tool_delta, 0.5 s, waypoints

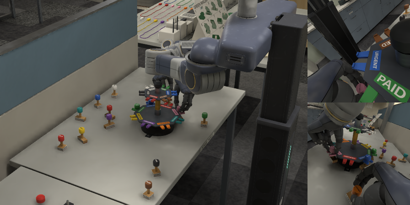R 77 948 1858, 25 89 -39, -60 -17 -78, 18, tips 15 31 124, 23 64 125, 6 64 126, -10 40 63, -21 40 57. L 119 923 1690, -16 98 -13, -62 1 79, 17, tips 15 -29 124, 24 -62 125, 6 -61 126, -10 -43 56, -22 -42 51. Base. Camera 1005, 0 47 88, 100 -1 0

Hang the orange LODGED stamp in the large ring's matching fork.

R517506467500500500485t501511497i499495499m500494498r500500495l500501496 L500500500500500500485t500491498i499504499m500505498r500500500l500500500 B500500500
